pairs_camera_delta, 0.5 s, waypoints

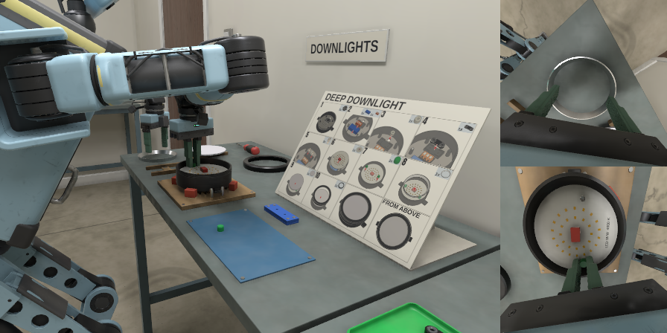R -158 -12 996, -1 96 29, -75 18 -63, 12. L -337 -72 1305, -1 96 27, 36 -25 90, 88. Base. Camera 335, 1 -96 -28

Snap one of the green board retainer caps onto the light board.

R: position x=+0 y=+4 z=+2 rotation rx=-1.7 ry=+0.6 rz=-1.0 grip=+10 | L: position x=+0 y=+0 z=+0 | base forward=+0 left=+0 turn_left=+0.0
